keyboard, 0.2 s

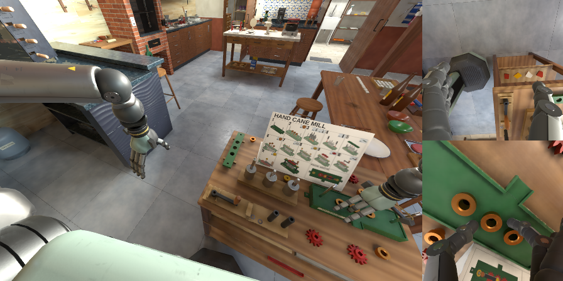R 616 629 211, -2 100 1, -95 -2 -31, 46, tips 0 -32 145, 23 103 129, 0 31 146, -23 98 133. L -230 456 338, 1 100 0, 54 -1 84, 126, tips 0 76 145, 23 -74 147, 0 -74 147, -23 -74 147. Base. Camera 679, 0 72 69, 100 0 0

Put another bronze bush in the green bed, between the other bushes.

R> a13 r31 w6 q1 x10 thumb 0 3 0 middle 0 -4 0
